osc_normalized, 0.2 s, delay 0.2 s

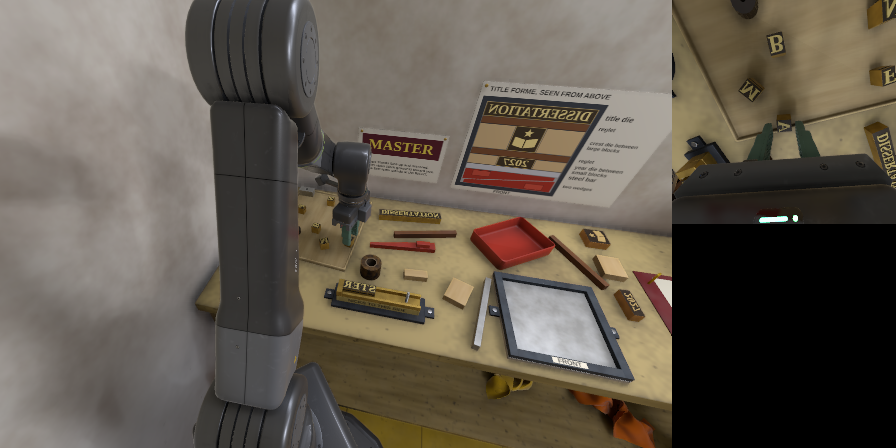R 380 -330 40, 0 0 -100, 55 -84 0, 32. Camera -96 -40 605, 65 -34 -68, -46 -89 0

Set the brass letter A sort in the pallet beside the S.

[0.000, 0.000, 0.000, 0.000, 0.000, 0.000, 0.42]
